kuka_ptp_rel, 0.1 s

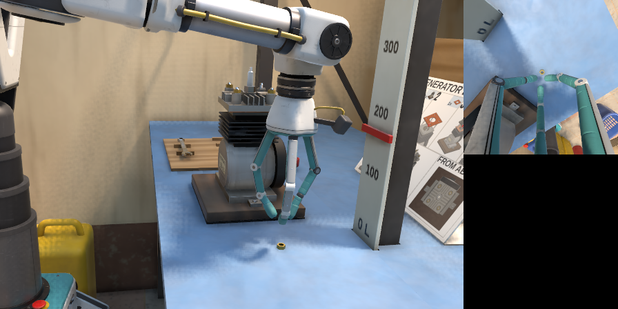R joints 88 55 -94 66 -89 81 -11, 621 -403 821, -2 1 -100, -93 -37 1, 19, tips 0 -15 199, 13 8 199, -14 8 199. Torso joints 312. Camera 443 -1052 1121, 13 95 -29, 99 -12 5

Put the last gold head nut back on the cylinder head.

PTP_REL {A1 -0.35, A2 -0.13, A3 0.00, A4 -0.28, A5 -0.02, A6 -0.34, A7 -0.14}
GRIP(18.9)
